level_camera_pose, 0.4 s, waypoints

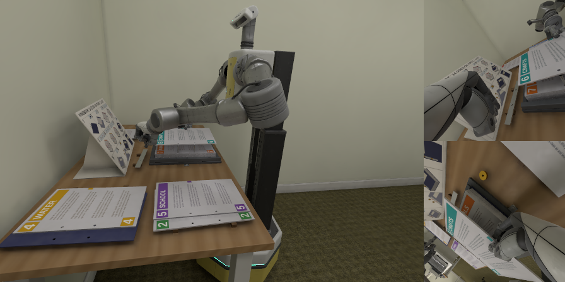R -128 310 1147, 19 -5 -98, -10 99 -7, 0, tips 19 51 132, 25 66 134, 6 65 133, -11 47 60. L -261 308 833, -26 93 27, 64 37 -67, 0, tips 22 -47 87, 19 -52 135, 6 -47 80, -11 -43 72. Base. Camera 1180, 2 31 95, 100 -6 0
R468577537519495402490599493000t500500500i500500500m500500500r500500500 L435577458474593527564537433000t500500500i500500500m500500500r500500500 B500500500

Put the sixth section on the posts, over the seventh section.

R468580536519494402490599492000t503531481i498483493m500486494r500499500 Li499500500m500501501
